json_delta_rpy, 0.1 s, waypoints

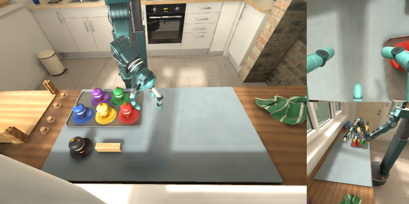R 567 164 185, 17 18 -97, -65 -72 -25, 90, tips 0 -53 152, 46 27 152, -46 26 152. Base. Camera 955 192 628, -66 -3 -75, 0 100 -4

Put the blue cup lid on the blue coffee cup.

{"arm": {"position": {"x": -44.4, "y": 32.1, "z": 1.9}, "rotation": {"roll": 0.0, "pitch": 0.5, "yaw": 5.5}, "thumb": {"thumb_x": 0.0, "thumb_y": -0.2, "thumb_z": 0.0}, "index": {"index_x": 0.6, "index_y": -0.2, "index_z": 0.0}, "middle": {"middle_x": -0.3, "middle_y": 0.2, "middle_z": 0.0}}, "base": {"forward": 0.1, "left": 0.0, "turn_left": 0.0}}
